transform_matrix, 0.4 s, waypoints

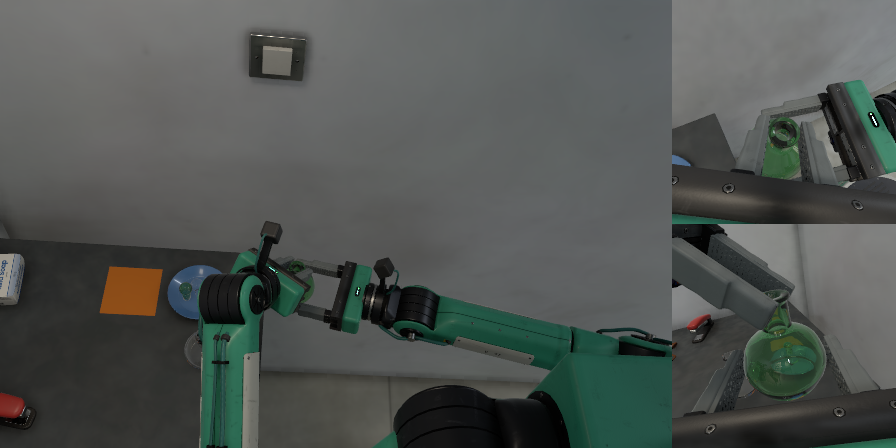R 463 393 149, 24 97 -8, 97 -24 0, 72. L 461 397 203, 64 -45 -63, -58 -82 0, 27. Camera -119 445 1168, 57 -10 -82, 0 -99 12
right matrix: 0.021 0.970 0.243 0.463 0.079 -0.244 0.967 0.393 0.997 -0.001 -0.081 0.149; gripper: 0.072
left matrix: 0.512 -0.576 0.637 0.461 -0.363 -0.817 -0.448 0.397 0.778 -0.002 -0.628 0.203; gripper: 0.027

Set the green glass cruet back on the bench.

right matrix: 0.019 0.969 0.247 0.463 0.076 -0.248 0.966 0.392 0.997 0.001 -0.078 0.149; gripper: 0.110
left matrix: 0.512 -0.576 0.638 0.461 -0.365 -0.818 -0.446 0.399 0.778 -0.005 -0.628 0.203; gripper: 0.000
